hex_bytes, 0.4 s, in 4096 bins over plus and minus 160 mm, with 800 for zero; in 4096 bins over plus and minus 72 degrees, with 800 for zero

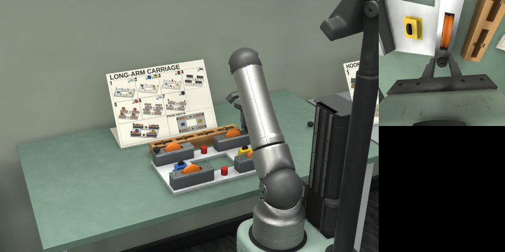R 205 878 1730, 0 100 1, -60 -1 80, 35. Base. Camera 959, -1 45 89, 100 3 0

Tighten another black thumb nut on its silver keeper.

7F980C8027FF809301AF5800800800
